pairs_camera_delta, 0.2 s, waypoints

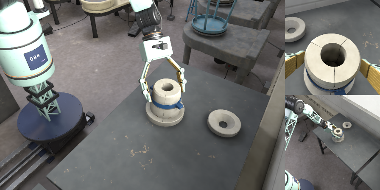R 103 -2 990, 24 96 12, -93 26 -25, 149. Camera 808, 0 -71 -70

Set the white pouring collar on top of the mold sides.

position x=+0 y=+0 z=+0 rotation rx=+0.0 ry=-0.1 rz=+0.1 grip=+15
